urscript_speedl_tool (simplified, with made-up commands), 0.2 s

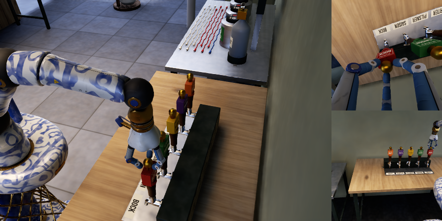R -77 634 503, 1 100 0, 92 -1 40, 33, tips 0 -25 147, 21 12 146, -21 12 147. Base. Camera 941, -3 66 75, 100 4 0

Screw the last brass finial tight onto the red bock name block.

speedl(in_tool([0.001, 0.002, 0.001, -0.01, 0.01, -2.07]), a=5)
rq_move(210)
set_thumb([0.000, 0.030, 0.000])
set_index([-0.018, -0.009, -0.003])
set_middle([0.025, -0.011, 0.000])
set_base([0.000, 0.000, 0.00])
